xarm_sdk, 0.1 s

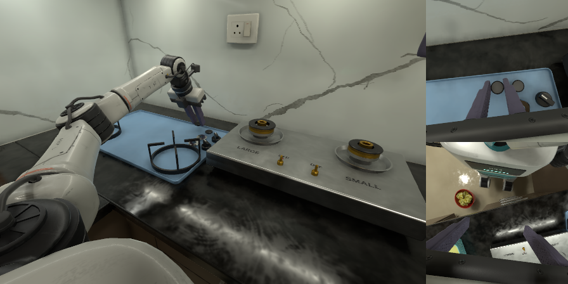R 304 27 353, 0 0 -100, 0 100 0, 128. L 510 702 47, 44 20 -87, 42 -91 0, 29. Base. Head 54 29. Camera 124 74 352, 52 71 -48, 81 -59 0
right.set_servo_cartesian([304.0, 27.0, 353.2, 179.8, 0.1, 179.9])
right.set_gripper_position(850)
left.set_servo_cartesian([509.7, 701.6, 46.7, 180.0, -29.2, 24.8])
left.set_gripper_position(196)
base.move(0.0, 0.0, 0.0)
head.move(53.7, 28.7)

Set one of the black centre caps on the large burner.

right.set_servo_cartesian([304.0, 26.8, 353.2, 179.8, 0.1, 179.9])
left.set_servo_cartesian([516.2, 678.2, 83.7, 180.1, -29.2, 24.8])
left.set_gripper_position(0)
head.move(53.6, 28.7)
